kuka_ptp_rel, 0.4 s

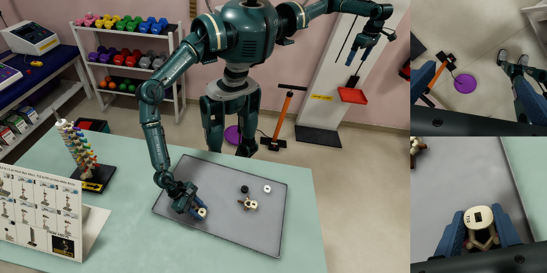R joints 53 65 -106 60 3 33 -117, 466 -459 24, 54 46 -71, 65 -76 0, 36. L joints 61 105 -51 118 101 -96 16, 294 469 366, 1 0 -100, 0 -100 0, 110. Torso joints 498. Base. Camera 820 -666 840, -61 36 -70, 49 87 2

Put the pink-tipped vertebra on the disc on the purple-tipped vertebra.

R: PTP_REL {A1 8.03, A2 6.17, A3 -3.34, A4 9.02, A5 -7.65, A6 -2.19, A7 7.95}
R: GRIP(30.6)
L: PTP_REL {A1 0.00, A2 -0.05, A3 0.04, A4 -0.01, A5 -0.01, A6 -0.05, A7 0.04}
